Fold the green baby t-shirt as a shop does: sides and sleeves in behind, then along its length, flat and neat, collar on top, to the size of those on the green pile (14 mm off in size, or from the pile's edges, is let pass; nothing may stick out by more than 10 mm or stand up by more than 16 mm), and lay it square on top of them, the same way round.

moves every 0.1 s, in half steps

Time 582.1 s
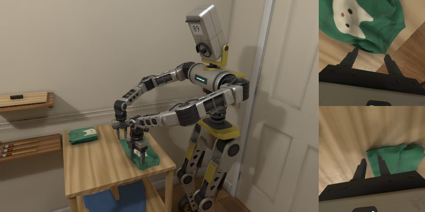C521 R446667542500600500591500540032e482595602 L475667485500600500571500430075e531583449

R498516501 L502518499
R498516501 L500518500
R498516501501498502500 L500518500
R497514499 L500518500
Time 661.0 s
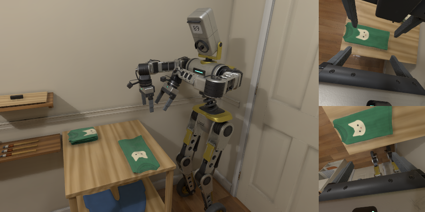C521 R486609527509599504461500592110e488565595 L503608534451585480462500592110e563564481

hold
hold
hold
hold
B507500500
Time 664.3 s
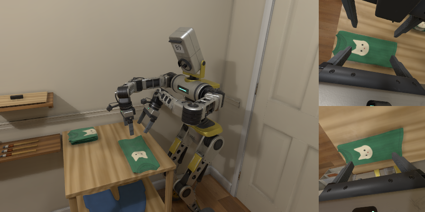C521 R462637512509599504461500592110e463593581 L478637519451585480462500592110e538591466

R500542500e500542500 L500542500e500542500
R500542500e500542500 L500542500e500542500
R500540500e500540500 L500540500e500542500
R500538500e500538500 L500538500e500540500
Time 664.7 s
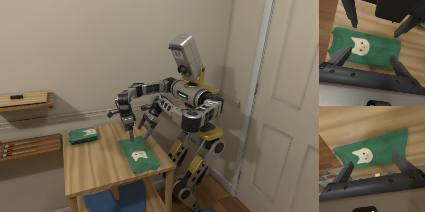C521 R462646512509599504461500592110e463602581 L478646519451585480462500592110e538601466

R500538500e500540500 L500540500e500538500
R500540500e500540500 L500540500e500538500
R500540500e500538500 L500538500e500538500
R500536500e500536500 L500536500e500538500
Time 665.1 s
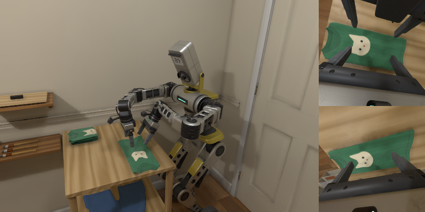C521 R462655512509599504461500592110e463611581 L478655519451585480462500592110e538609466

R500534500e500536500 L500534500e500536500
R500528500e502532499 L500528500e500530500
R500518500e502524499 L500518500e500524500
R500508500 L500508500
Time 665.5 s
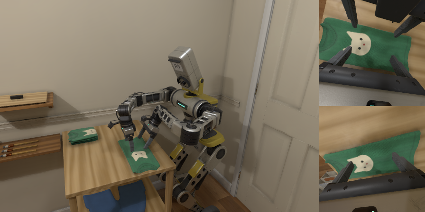C521 R461661512509599504461500592110e463618581 L478661519451585480462499592110e538616466

hold
hold
R500502500
hold
hold
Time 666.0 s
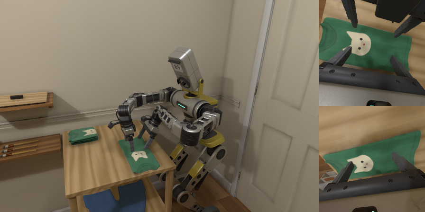C521 R462661512509599504461500592110e463618581 L478661519451585480462500592110e538616466

R500504500 L500504500
R502508499 L500508500
R504512500 L500510500
R504514500 L502512499
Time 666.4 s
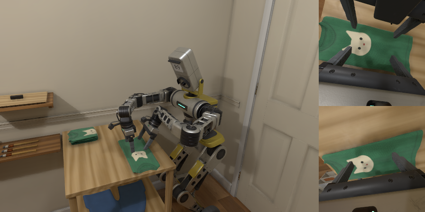C521 R462663512509599504461500592110e463619581 L478662519451585480462500592110e538617466

R503514501500498500500 L502514499500498500500
R504514500 L499516498
R504516500 L499516498
R504518498 L501516497
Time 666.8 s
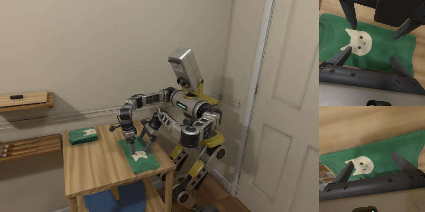C521 R463666512509599504460500592110e463621581 L478665519451585480461500592110e538619466

R504518498 L501516497500498500500
R506518499 L499516498
R504516500500498500500 L500514500
R504514500 L500514500
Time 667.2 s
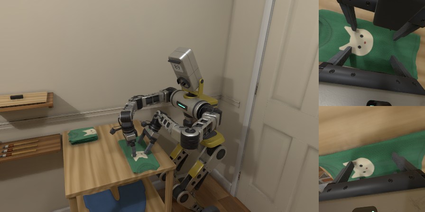C521 R464670512509599504459500591110e463623581 L478669518451585479460500592110e538621466

R504514500 L500514500
R504514500 L501512497500498500500
R503512501 L501510497
R502510499 L500510500
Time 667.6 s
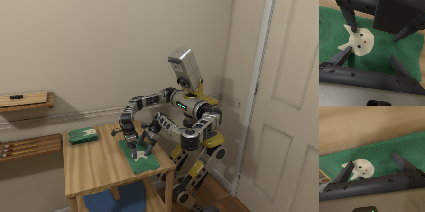C521 R465673512509599504459500591110e463625581 L478672518452585479459500591110e538623466

L500506500
hold
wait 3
R500502500 L497502499
R501504502 L497504499
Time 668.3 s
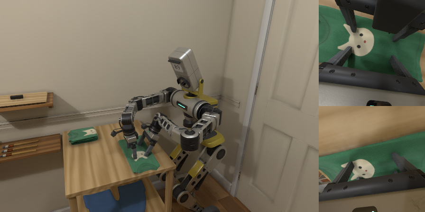C521 R465673512509599504459500591110e463625581 L478672518452585479459500591110e538623466

R501506502
R500504500 L498504501
R500504500 L497504499500500500500
hold
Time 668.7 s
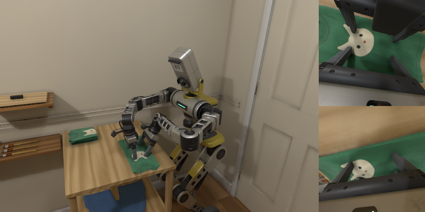C521 R465674512509599504459500591109e463625582 L478673518452585478459500591110e538623466

R500504500 L499504498
R500506500
L497506499
hold
hold
hold
R500506500
L497506499
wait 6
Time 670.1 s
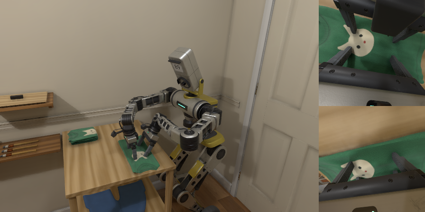C521 R465674512509600504459500591109e463626582 L478673518452585478459501591110e538623466

R500506500500500500490 L497508499503500501490
R500506500500500500490
hold
hold
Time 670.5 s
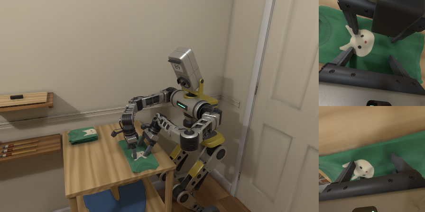C521 R465674512509600504459500591100e463626582 L477673518451584478459501591100e538623466

R500506500502500499492 L500508500502500499491
hold
L498508501
hold
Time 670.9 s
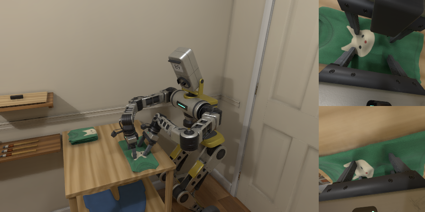C521 R465674512509600504459500591092e463625581 L477673518452584477459501591092e538623466

R501506502500500500490 L498510501504500498491
R501508502500500500490
R500506500502500499493 L500508500503500501492
hold
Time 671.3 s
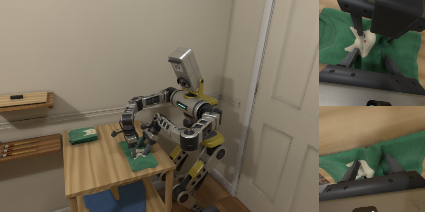C521 R465674512509600504459500591075e463626582 L477673518451584477459501591075e538623466

R500508500499500498490 L500510500504500498490
R498508501499500498490 L498510501504500498490
R498506501502500499492 L498510501502500499492
hold
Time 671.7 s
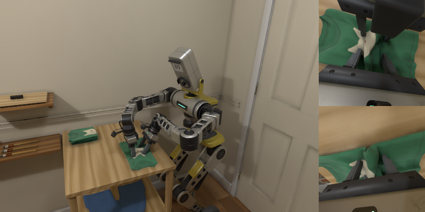C521 R465674512509599504459500591058e463626582 L477673518451584477459501591058e537623467

R500508500500500500490 L500510500504500498490
R500508500500500500490 L500510500504500498490
hold
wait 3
R500508500502500499494 L500510500503500501494
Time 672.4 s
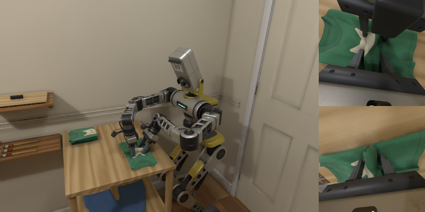C521 R465674512509600504459500591048e463626582 L477673518452584477459501591048e538623466

hold
L501510502504500498500
hold
R500508500500500500494 L501510502504500498493
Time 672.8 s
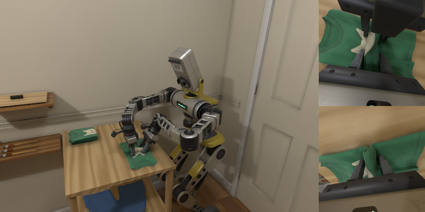C521 R465674512509599504459500591042e463626581 L477673518451584477459501591043e538624466

hold
hold
hold
R499508503502500499493 L503510501502502499494
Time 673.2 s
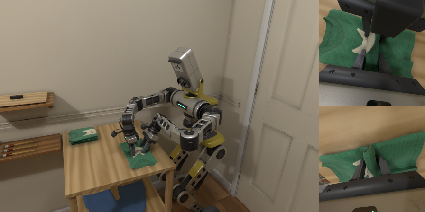C521 R465674512509600504459500591029e463626582 L477673518451584477459500591030e538624466

hold
hold
R500508500 L500512500
R500508500500500500494 L501512502503500497493
L503510501
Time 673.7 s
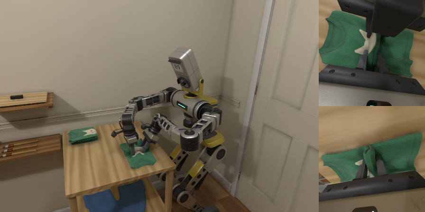C521 R465674512509600504459500591024e463626582 L477673518451584477459501591024e538624466

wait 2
L501512502
hold
L501512502504500498504
hold
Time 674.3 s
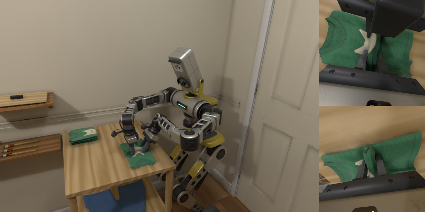C521 R465674512509600504459500591024e463626582 L477673518451584478460500591027e538624466

hold
L502512499501500497497
hold
L503512501504500498497
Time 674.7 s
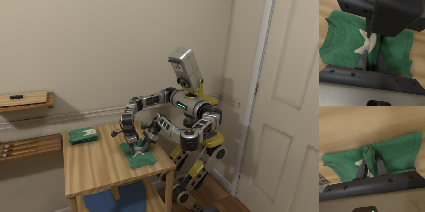C521 R465674512509600504459500591024e463626582 L477673518451584478459501591022e538624466

L503512501504500498490
hold
L501512502501500497509
hold
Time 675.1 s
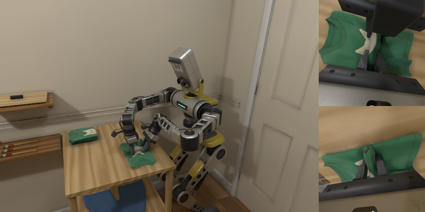C521 R465674512509600504459500591024e463626582 L477673518451584478459501591025e538624466

hold
hold
R498510501502500499508 L502512499504500498507
hold
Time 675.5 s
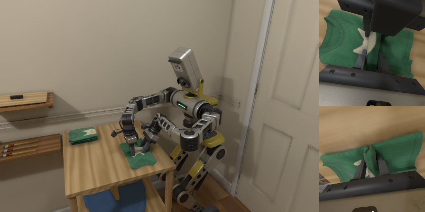C521 R465674512509600504459500591032e463626582 L477673518451584478460500591031e538624466

R500508500
L502510499
R500508500500500500508 L504510498501498497508
hold
R500506500502500499508 L502510499501500497508
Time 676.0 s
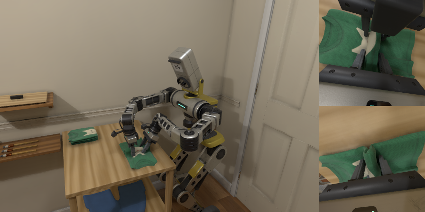C521 R465674512509600504459500591039e463626582 L478673518451584478459500591039e538624466

hold
R500508500500500500508 L504510498501500497508
hold
R500506500502500499508 L504510498504500498508
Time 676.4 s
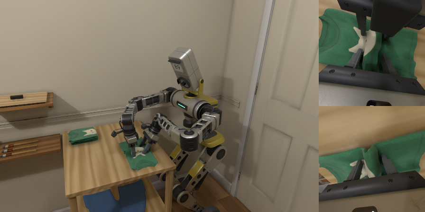C521 R465674512509600504459500591055e463626582 L478673518451584478460501591055e538624466

hold
R500508500500500500508 L504510498502498499508
hold
R500508500502500499508 L502510499501500497508
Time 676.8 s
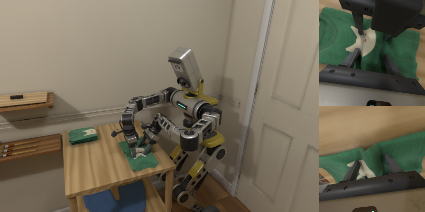C521 R465674512509600504459500591070e463626582 L478673518451584478459500591070e538624466

L504510498503500497500
R500508500500500500508 L504510498504500498508
hold
L502510499
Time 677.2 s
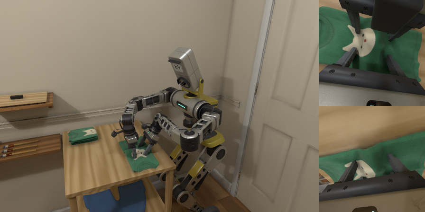C521 R465674512509600504459500591086e463626582 L478673518451584478460501592086e538624466

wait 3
R500506500501500497508 L502510499504498498508
hold
R500508500
hold
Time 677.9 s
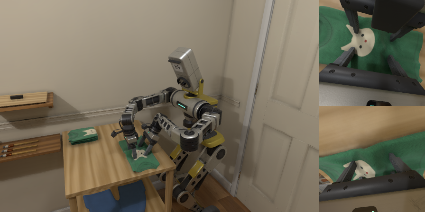C521 R465674512510599504459500591094e463626582 L478673518451584478459500591093e538624466

R500508500500500500508 L502510499502500499509
hold
R500508500500500500508 L502508499504498498508
hold
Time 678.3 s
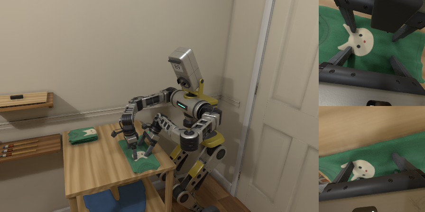C521 R465674512509600504459500591109e463626582 L478673518451584477459501591110e538624466

L501510497
hold
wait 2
R498504501 L502504499
R498498501502500499497 L504498498504500498497
